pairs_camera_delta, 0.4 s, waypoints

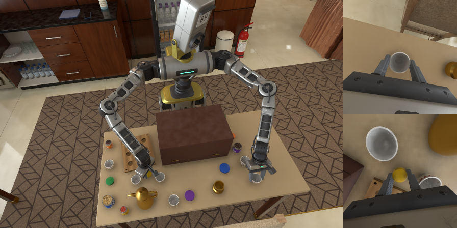R -134 340 1128, 5 64 77, -51 68 -53, 37. L 454 342 1053, 10 86 50, -99 15 -6, 52. Base. Camera 1105, -5 -64 -77

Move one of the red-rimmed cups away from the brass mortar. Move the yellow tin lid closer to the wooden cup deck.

R: position x=+0 y=+7 z=+8 grip=-10 | L: position x=+1 y=+7 z=+9 grip=-10
